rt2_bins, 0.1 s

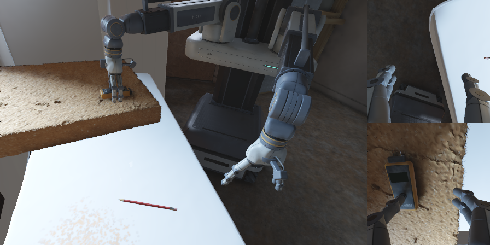R 469 -473 514, 5 -5 -100, 71 70 0, 96, tips 0 -57 145, 12 56 147, -12 56 147. L 685 98 486, 0 0 -100, 34 -94 0, 126, tips 0 75 145, 12 -74 147, -12 -74 147. Camera 1096 -20 923, -79 -19 -58, -31 95 11

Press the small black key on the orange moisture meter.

0 128 128 127 128 128 128 60 128 128 128 128 128 128 128 128 128 128 128 128 128 128 128 0 128 128 128 128 128 128 128 128 128
